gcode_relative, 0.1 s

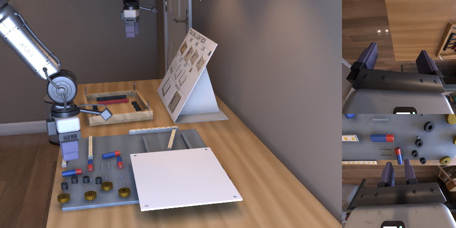R 226 -575 72, 1 0 -100, 43 -90 0, 27. L 222 405 230, 0 0 -100, 0 -100 0, 94. Base. Camera 595 -1625 521, -10 95 -31, 100 9 -3

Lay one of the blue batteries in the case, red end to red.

T1 G91 G1 X0.0 Y-0.2 Z-5.8
